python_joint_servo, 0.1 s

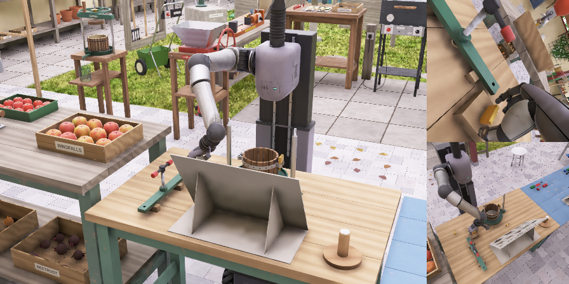R joints 103 14 38 80 102 79 -36, 495 -151 57, -15 5 -99, -2 -100 -5, 31, tips 12 9 104, 13 70 105, 5 37 63, -8 34 55. Torso joints 778. Base. Camera 2022 666 938, -82 -40 -40, -43 90 -2
arm.servo_j([1.794, 0.246, 0.658, 1.390, 1.779, 1.374, -0.630])
arm.gripper.move(0.031)
arm.move_thumb(0.012, 0.009, 0.104)
arm.move_index(0.013, 0.070, 0.105)
arm.move_middle(0.005, 0.037, 0.063)
arm.move_ring(-0.008, 0.034, 0.055)
torso.move(0.778)
base.move(0.000, 0.000, 0.000)

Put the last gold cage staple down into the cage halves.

arm.servo_j([1.787, 0.244, 0.657, 1.387, 1.776, 1.369, -0.627])
arm.gripper.move(0.032)
arm.move_ring(-0.008, 0.033, 0.055)
